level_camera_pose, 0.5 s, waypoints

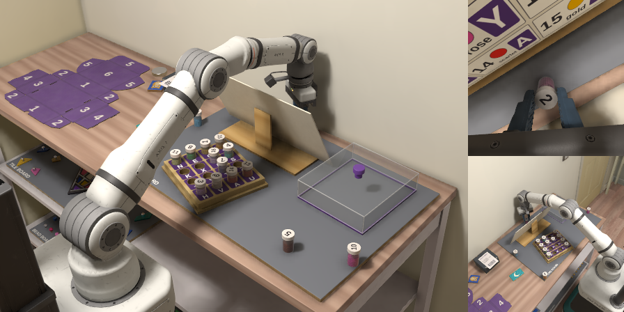R 140 932 1465, 0 100 0, -31 0 95, 28. Base. Camera 996, -3 58 81, 100 5 0
R535733616500600500469500595028 B500500500

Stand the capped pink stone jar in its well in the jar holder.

R535725616500600500470500595024
